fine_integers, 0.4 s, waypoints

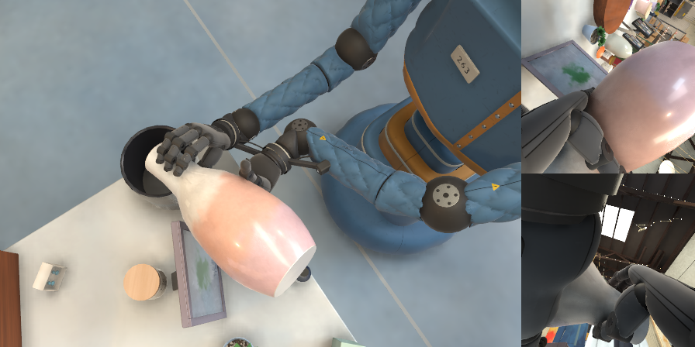R 676 -169 284, 91 39 14, -3 -27 96, 56, tips 15 7 124, 26 79 124, 6 80 125, -16 81 121. L 642 -77 301, 69 -3 72, -68 -35 64, 96, tips 17 37 106, 32 -130 106, 6 -131 107, -20 -131 104. Camera 670 90 1127, -13 -21 -97, -84 55 -1
67617,-16869,28356,11049,13026,17537,5570,1544,720,12361,2647,7895,12443,560,7984,12457,-1562,8081,12109,64162,-7680,30146,7494,4811,18120,9600,1669,3673,10627,3181,-12975,10628,560,-13132,10735,-2050,-13072,10410

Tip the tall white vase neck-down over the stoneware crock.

67866,-17209,28406,12082,11872,18590,4080,2375,5323,11164,2460,5746,11987,560,6586,12127,-1570,7523,12010,64672,-8283,31855,8469,3376,18541,9600,1675,3663,10584,3096,-12322,11090,560,-13133,10729,-2085,-13071,10405
